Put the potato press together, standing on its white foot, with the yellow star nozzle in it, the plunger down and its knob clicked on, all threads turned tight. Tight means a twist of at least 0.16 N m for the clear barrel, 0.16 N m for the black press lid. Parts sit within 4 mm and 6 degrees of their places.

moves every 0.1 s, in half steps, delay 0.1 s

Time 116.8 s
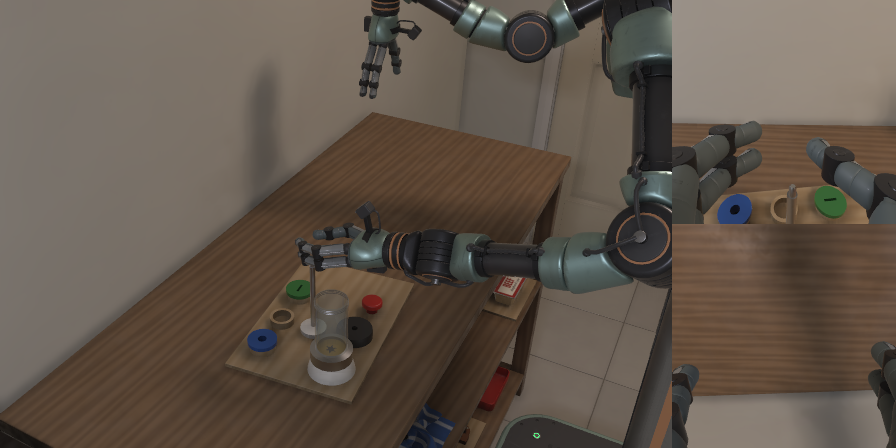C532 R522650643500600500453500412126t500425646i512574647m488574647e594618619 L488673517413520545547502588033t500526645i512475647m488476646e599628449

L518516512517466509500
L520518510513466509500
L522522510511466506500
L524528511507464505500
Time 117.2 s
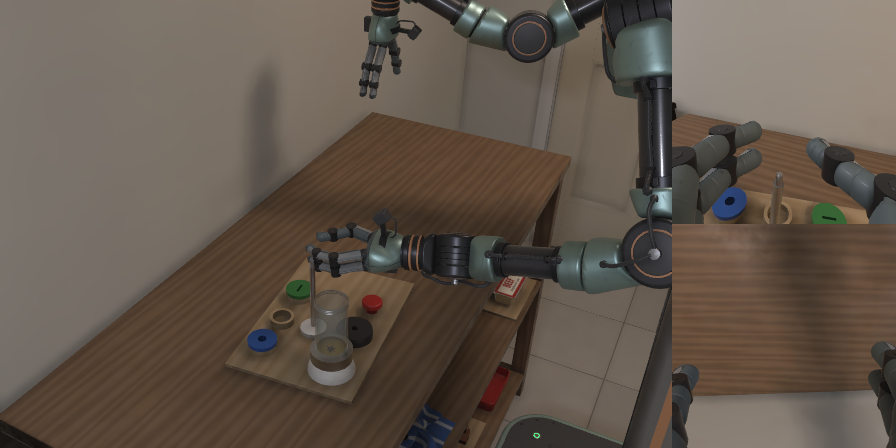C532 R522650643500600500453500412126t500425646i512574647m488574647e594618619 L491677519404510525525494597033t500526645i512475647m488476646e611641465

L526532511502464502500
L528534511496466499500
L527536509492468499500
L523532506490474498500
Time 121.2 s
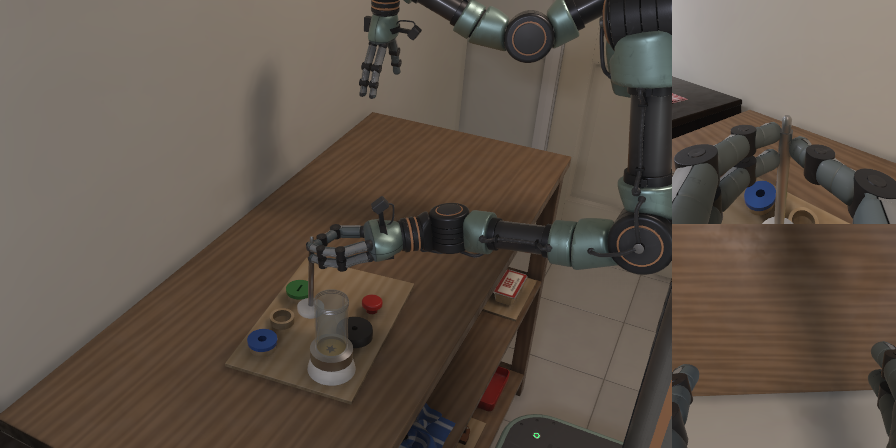C532 R522650643500600500453500412126t500425646i512574647m488574647e594618619 L489675518401511488488500599005t500512645i512490646m488490646e615650489

L510392471
L514398460500500502500
L521416443
L528448428
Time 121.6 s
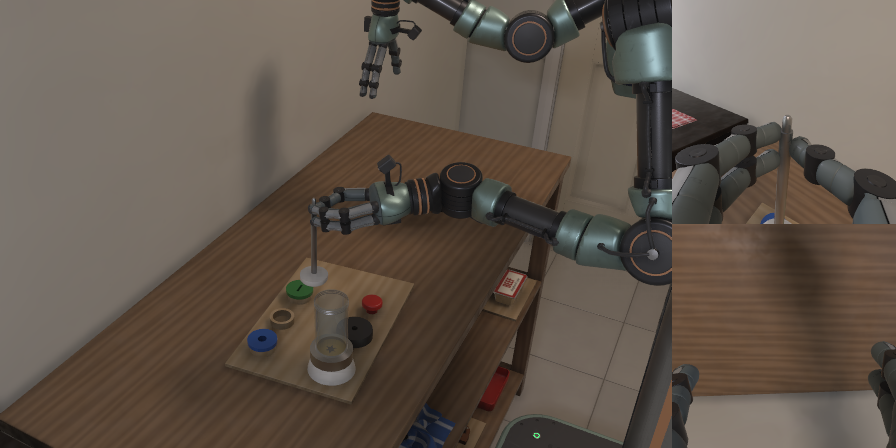C532 R522650643500600500453500412126t500425646i512574647m488574647e594618619 L491653511401511488488500599005t500512645i512490647m488490646e614645474

L531474422
L529492434
L523502452
L513504476
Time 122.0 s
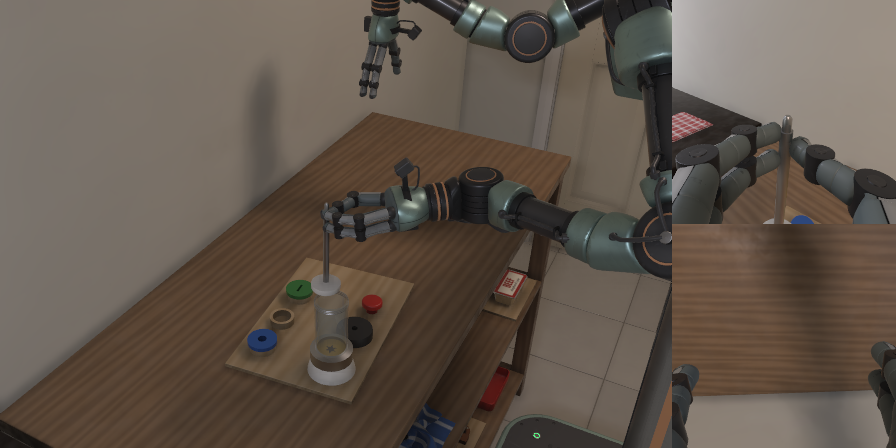C532 R522650642500600500453500412126t500425646i512574647m488574647e594618619 L496649498401511489489500599005t500512645i512490647m488490646e607626447

hold
hold
hold
L504504499500500498500
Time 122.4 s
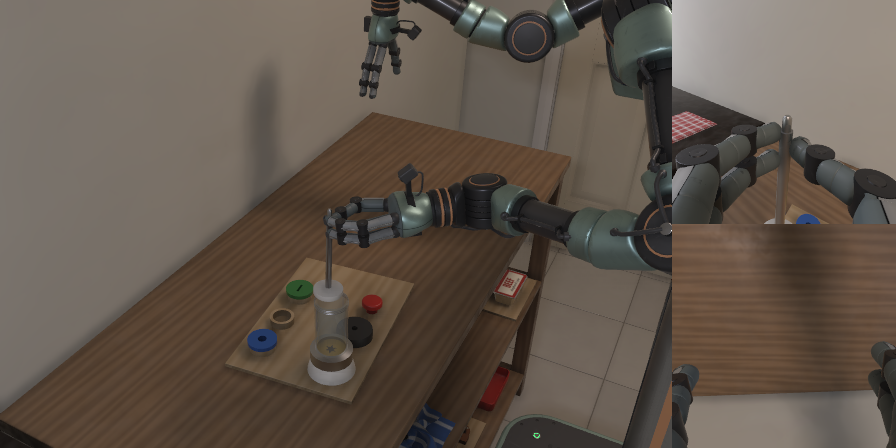C532 R522650643500600500453500412126t500425646i512574647m488574647e594618619 L497650495401510488488500599005t500512645i512490647m488490646e606622444

L504510501503500496500
L504514501503500496500
L504512503
L504512503
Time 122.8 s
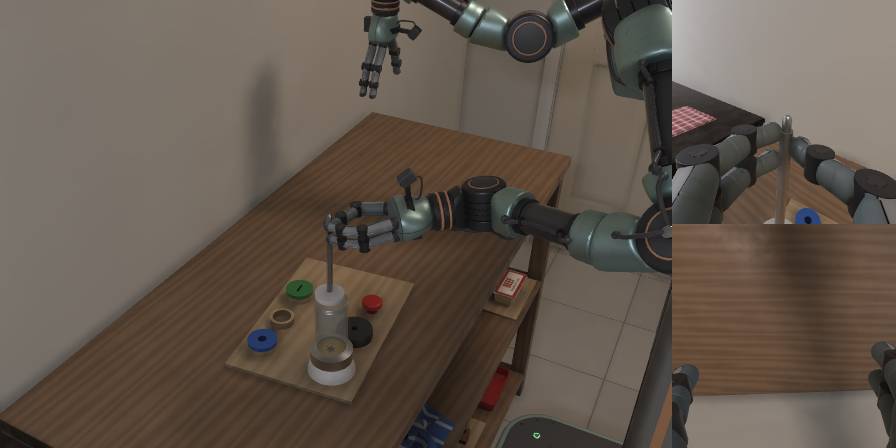C532 R522650643500600500453500412126t500425646i512574647m488574647e594618619 L498652495402513488488499599005t500512645i512490647m488490646e607623445

L504512503
L502512500
L502510498
L504504501
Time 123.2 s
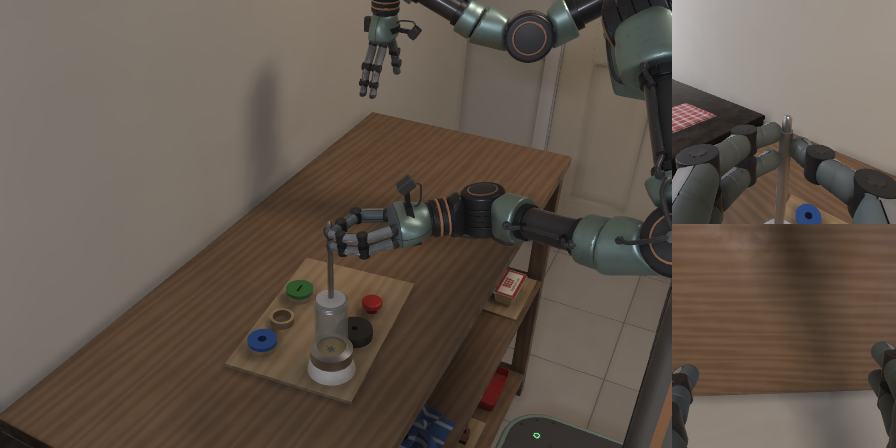C532 R522650643500600500453500412126t500425646i512574647m488574647e594618619 L497655495402513488488499599005t500512645i512490647m488490646e609626447

L504500501
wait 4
L504496501
hold
hold
hold
L504524501
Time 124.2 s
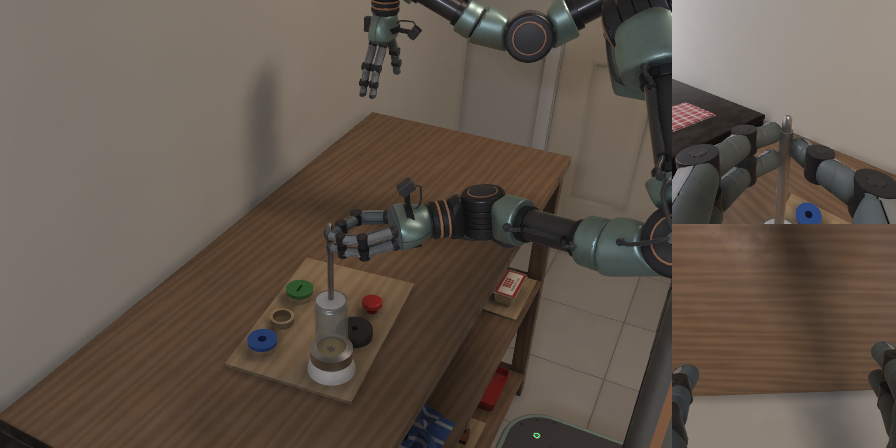C532 R522650643500600500453500412126t500425646i512574647m488574647e594618619 L498656495402513488488499599005t500512645i512490647m488490646e610626448

L504554501
L504574501
L504578503
L504570503
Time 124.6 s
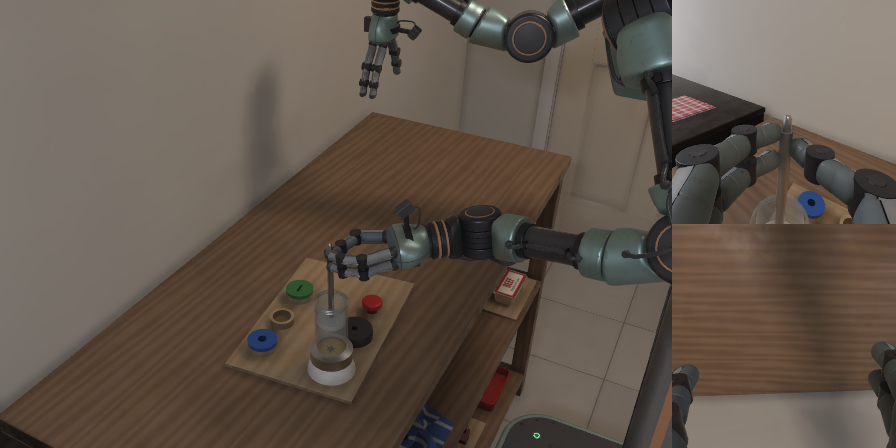C532 R522650643500600500453500412126t500425646i512574647m488574647e594618619 L498667495402512488488499599005t500512645i512490647m488490646e615633455

L504556503
L504538501
L502524500t500492497i500506498m500506498
L502510500t500497499i500502499m500502499
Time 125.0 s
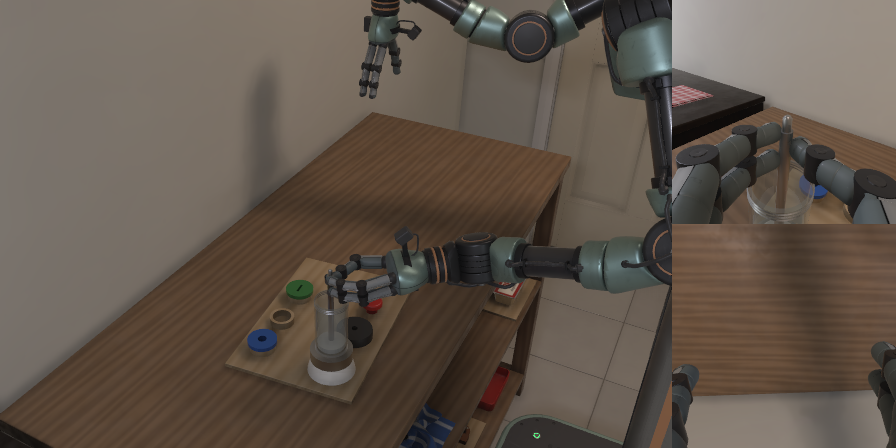C532 R522650643500600500453500412126t500425646i512574647m488574647e594618619 L498678495401512488488499599005t500512645i512490647m488490646e618639463

L504502501t500501500i500499500m500499500
Lt500502500i500498500m500498500
Lt500503500i500497500m500497500
Lt500504500i500496500m500496500
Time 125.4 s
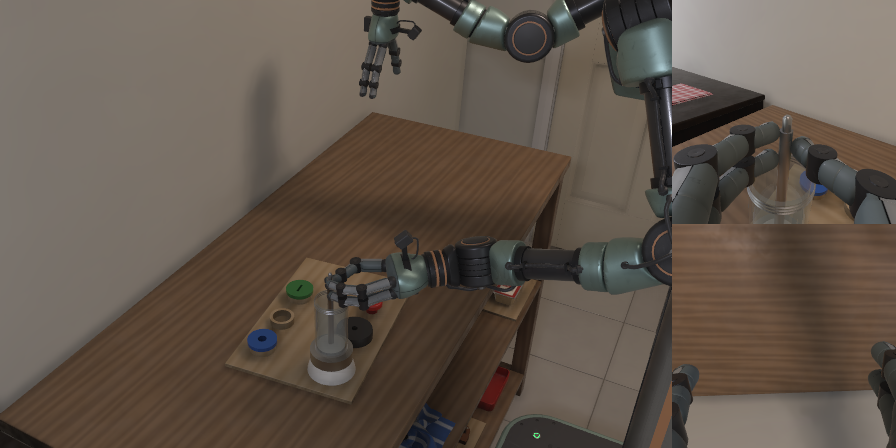C532 R522650643500600500453500412126t500425646i512574647m488574647e594618619 L498680495402513488488499599009t500514645i512488647m488489647e618639464

L502498500t500512500i500487500m500487500
Li500487500m500487500
Lt500509500
hold
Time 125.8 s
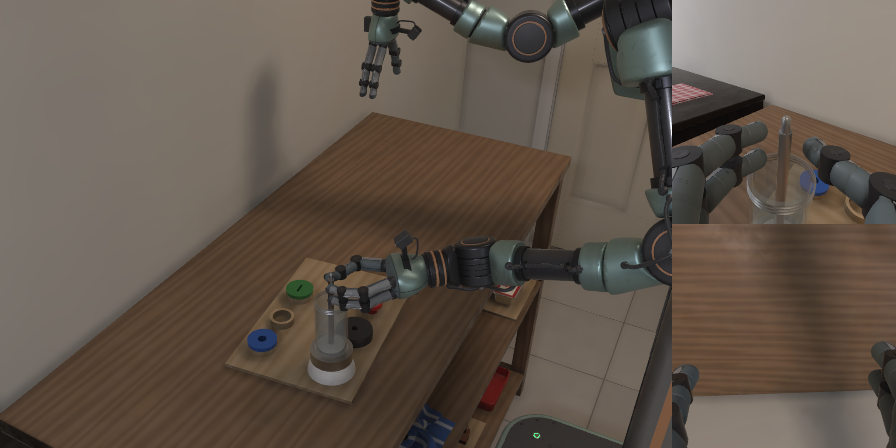C532 R522650643500600500453500412126t500425646i512574647m488574647e594618619 L498680495402513488488499599027t500523646i512479647m488480647e618639464

hold
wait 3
L522484504498508500500t500508500i500492500m500492500
L541472508496518499500t500516500i500484500m500484500
L552472514493526497500t500519500i500481500m500481500
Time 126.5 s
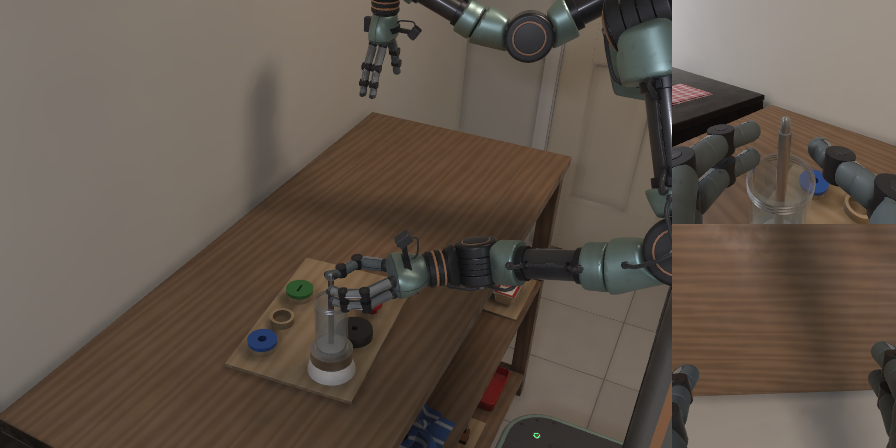C532 R522650643500600500453500412126t500425646i512574647m488574647e594618619 L498679495401513488488499599036t500527646i512474647m488474647e619638463

L551478522493532495500
L543488529493536493500
L536498533493538493500
L528506534492536490500
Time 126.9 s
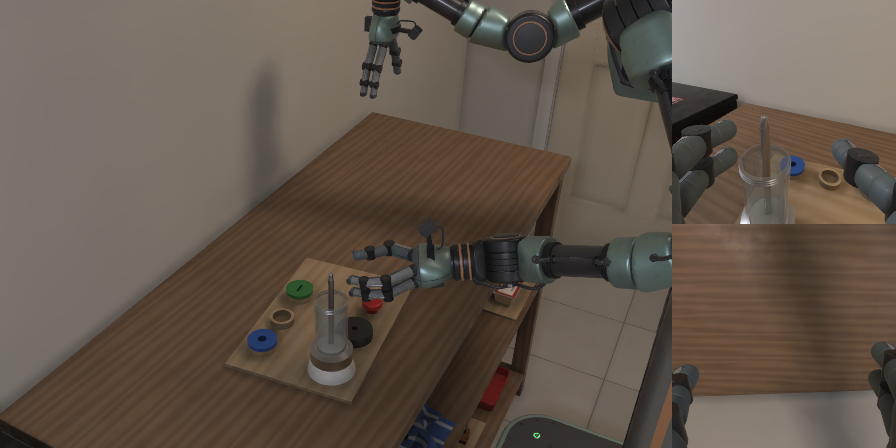C532 R523650643500600500453500412126t500425646i512574647m488574647e594618619 L508675499402516507508504600072t500545646i512456647m488456647e621627450

L522512533492534490500
L519514530492534490500
L517516530490534490500
L515516529488536488500
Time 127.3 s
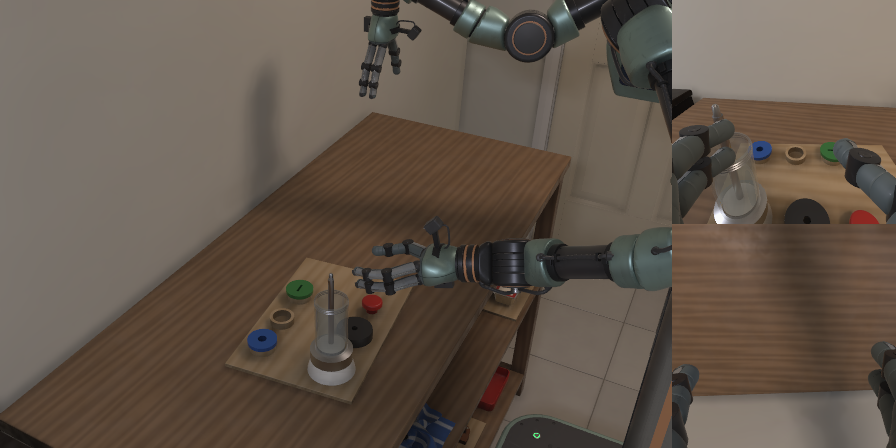C532 R522650643500600500453500412126t500425646i512574647m488574647e594618619 L513677507409524533536508593075t500547646i512455647m488455647e617620443

L513518529488536488500
L507522530488534488500
L500524531486532487500
L495528536484532487500
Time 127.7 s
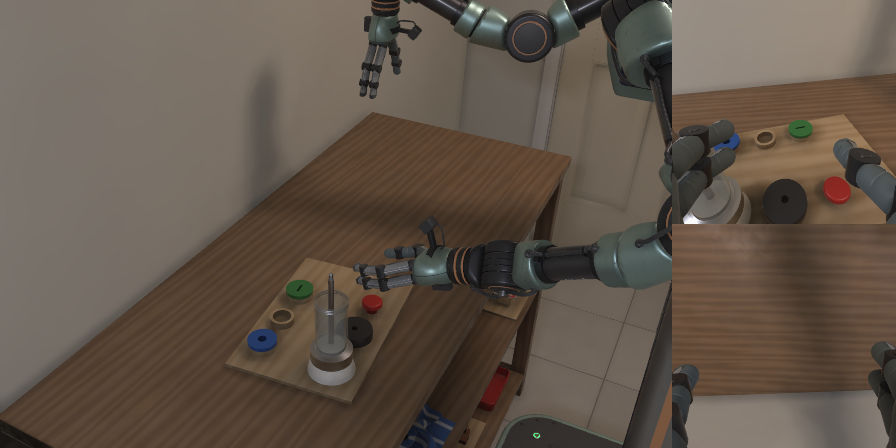C532 R522650643500600500453500412126t500425646i512574647m488574647e594618619 L516682513422535552559511580075t500547646i512455647m488455647e609615439

L491530537484530487500
L488530532482528486500
L487526526478528488500
L488526518474526487500
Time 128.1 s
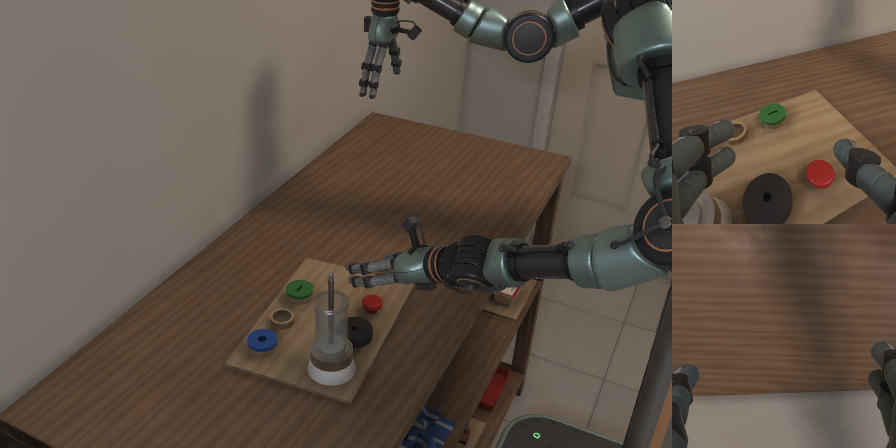C532 R522650643500600500453500412126t500425646i512574647m488574647e594618619 L514688520437547561574513566075t500547646i512455647m488455647e603619442

L488526512472524489500
L488524510469520490500
L489524506469518490500
L489522502467516490500
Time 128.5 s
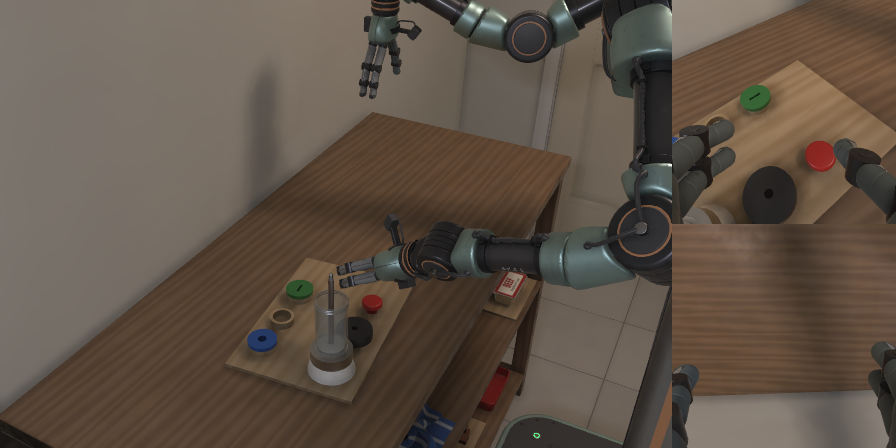C532 R522650643500600500453500412126t500425646i512574647m488574647e594618619 L511695524454565560586518547075t500547646i512455647m488455647e598624446

L490520498468516488500
L491518494466512487500
L493518493466510487500
L493516493466508485500
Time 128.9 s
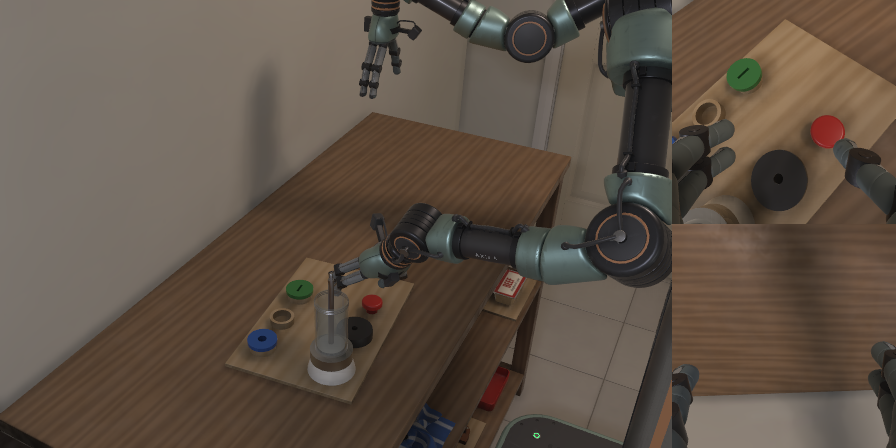C532 R522650643500600500453500412126t500425646i512574647m488574647e594618619 L509700523466581547592520533075t500547646i512455647m488455647e593631453

L496516491466504483500
L496514489467502482500
L498512487467500480500
L498512487468496478500
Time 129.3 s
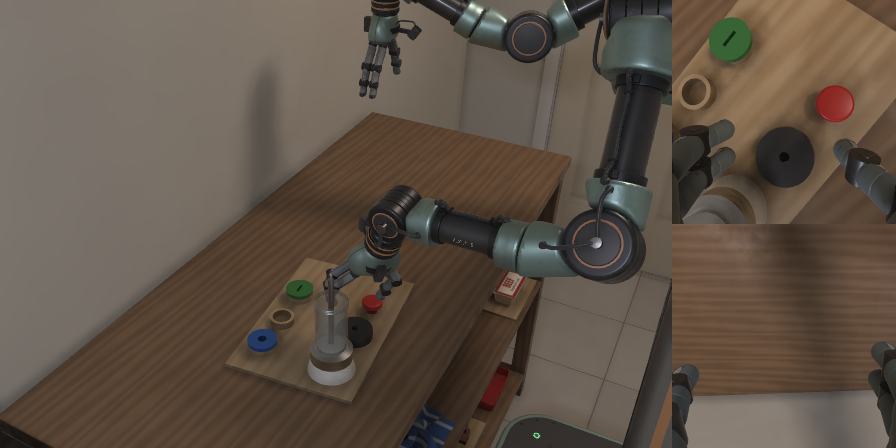C532 R522650643500600500453500412126t500425646i512574647m488574647e594618619 L507704521476592530595517526075t500547646i512455647m488455647e589639464

L498510487472494478500
L500508490475494479500
L500506492479494480500
L501502494485494485500
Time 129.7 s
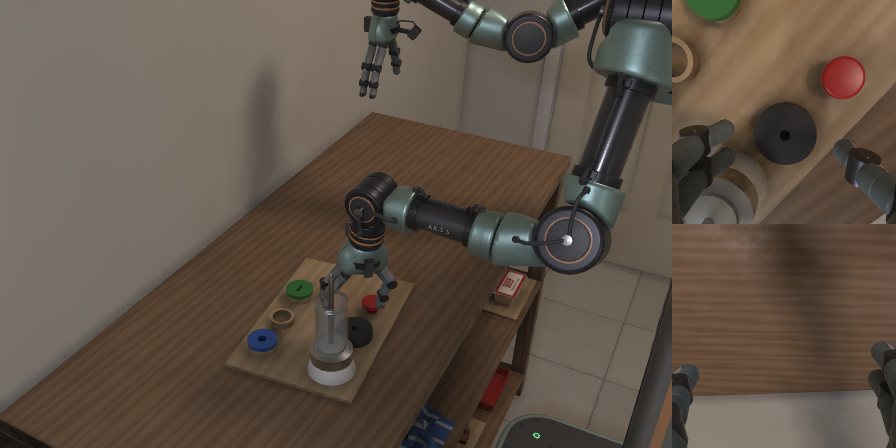C532 R522650643500600500453500412126t500425646i512574647m488574647e594618619 L507707517492599508596506526075t500547646i512455647m488455647e583644477

L503500496492496490500
hold
hold
hold
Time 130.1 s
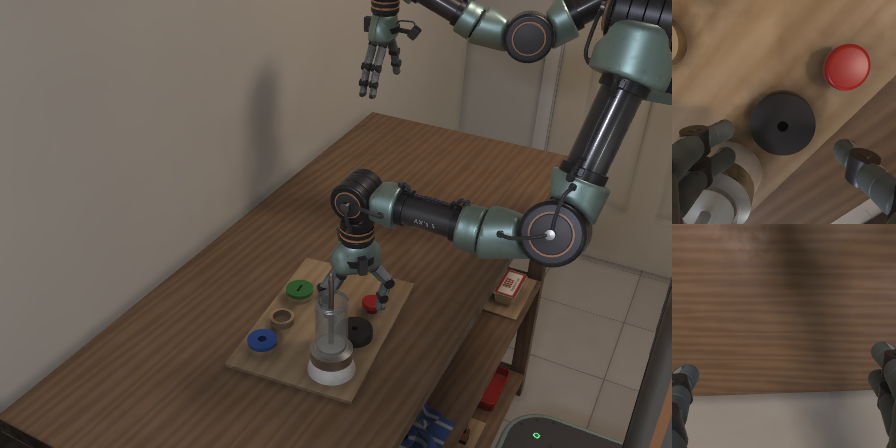C532 R522650643500600500453500412126t500425646i512574647m488574647e594618619 L507708516500600500596500529075t500547646i512455647m488455647e579645482

L502516502
L502534502
L502540502
L500534500
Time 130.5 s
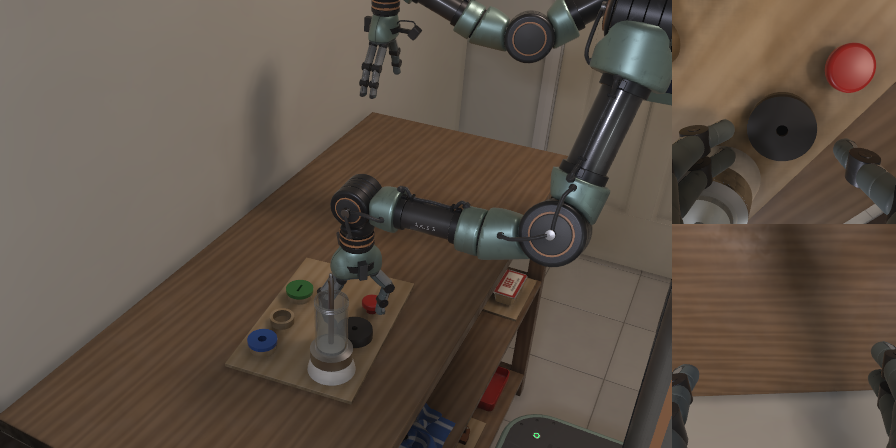C532 R522650643500600500453500412126t500425646i512574647m488574647e594618619 L507712516500600501596499528075t500547646i512455647m488455647e579645484

L502530500t500496500i500502500m500503500
L504524501t500498500m500502500
L504514501t500496500i500503500m500503500
Lt500500499i500501500m500501500
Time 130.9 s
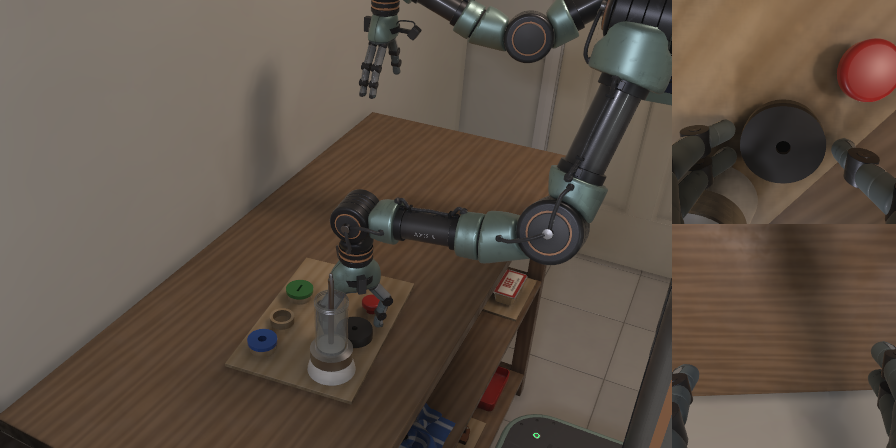C532 R522650643500600500453500412126t500425646i512574647m488574647e594618619 L506719516500600501596500528072t500545646i512455647m488456647e579646487

Lt500501500m500499500
Lt500501500m500499500
Lt500495501i500504500m500504500
Lt500495500i500505500m500505500
L502500500t500495500
Lt500495500i500505500m500505500
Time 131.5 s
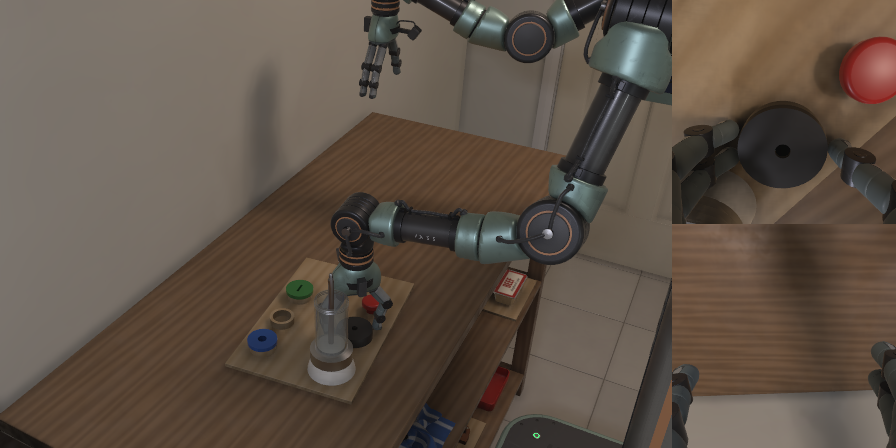C532 R522650643500600500453500412126t500425646i512574647m488574647e594618619 L506720516500600500596500528066t500542646i512459647m488459647e579646487

L502494500t500500499i500500499m500505500
L503472505498492500500t500497500i500503500m500503500
L500444510498482500500t500488498i500509499m500508499
L499418518500472502500t500478496i500515498m500514498
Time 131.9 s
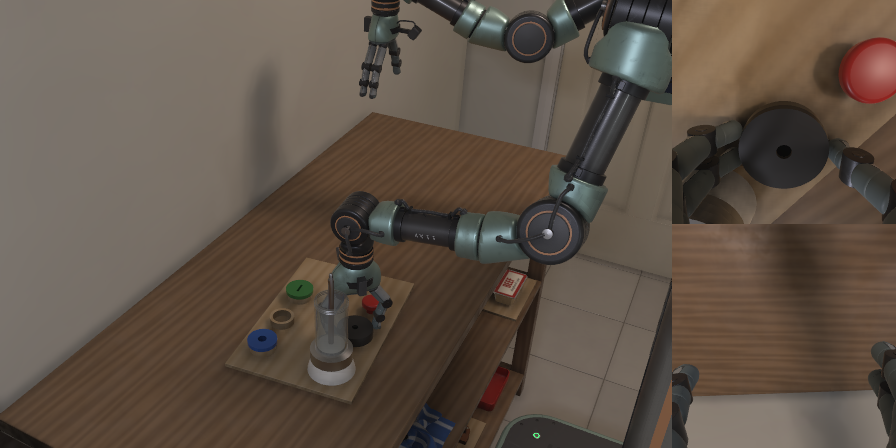C532 R522650643500600500453500412126t500425646i512574647m488574647e594618619 L506718517500600500595500530063t500541645i512461647m488461647e579646487

L498402522500466502500t500476495i500517497m500517497
L498402520500464500500t500476495i500519497m500519497
L497406516500462498500
L495414507500462498500
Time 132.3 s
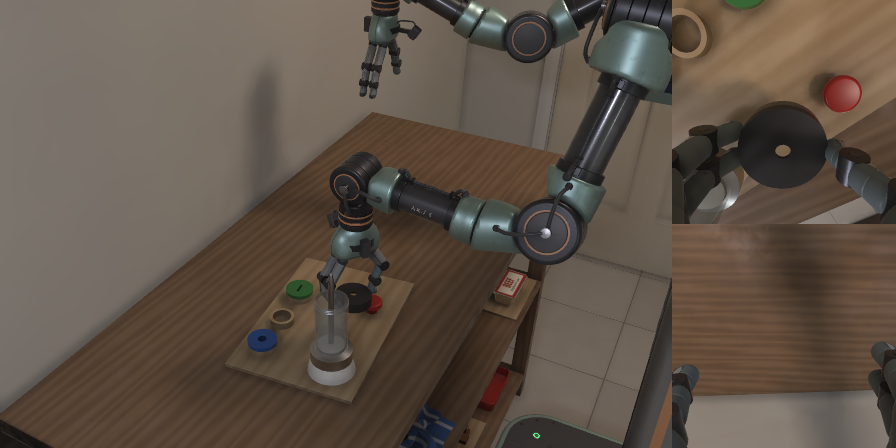C532 R522650643500600500453500412126t500425646i512574647m488574647e594618619 L506700520499600500586501551059t500538645i512462647m488462647e577645485

L496422501500462500500
L495430493500462500500
L496436489500462500500
L495440483500464500500
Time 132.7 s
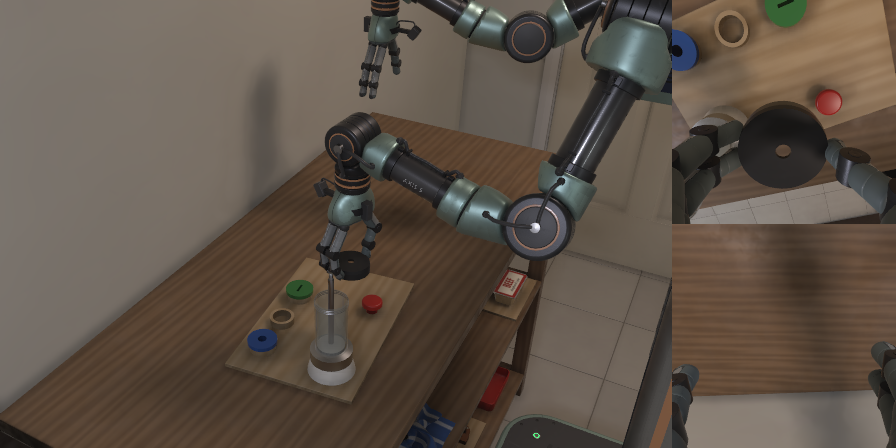C532 R522650643500600500453500412126t500425646i512574647m488574647e594618619 L504684521500600500569500572059t500538645i512462647m488462647e572642482

L494438478500462500500
L493444472500462500500
L490448466500462500500
L488452455500462500500
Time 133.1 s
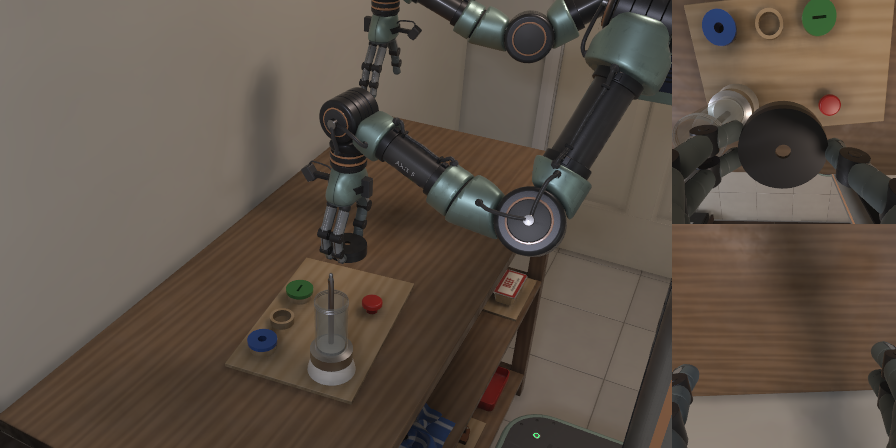C532 R522650643500600500453500412126t500425646i512574647m488574647e594618619 L502672516500600500547500588059t500538645i512462647m488462647e567636475

L488458445500464500500
L486474434500464500500
L485490430500464500500
L485504438500470500500
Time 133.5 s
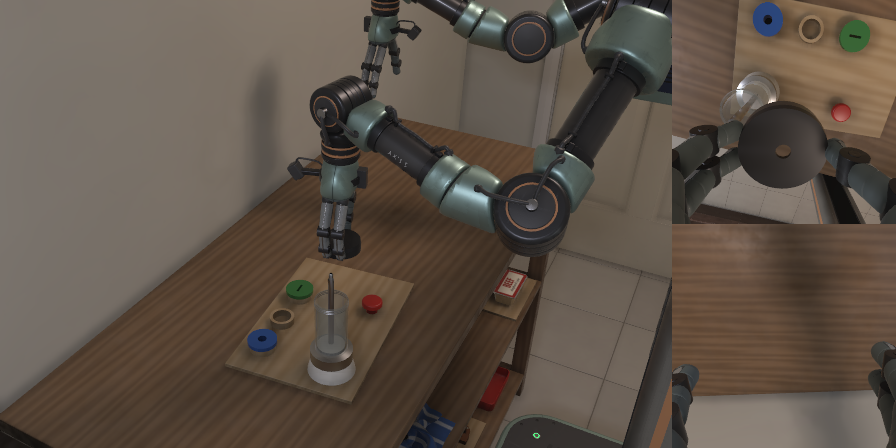C532 R522650643500600500453500412126t500425646i512574647m488574647e594618619 L499664507500600500526500597059t500538645i512462647m488462647e564625462

L491512451500478500500
L497510475
L501504492500496500500
hold
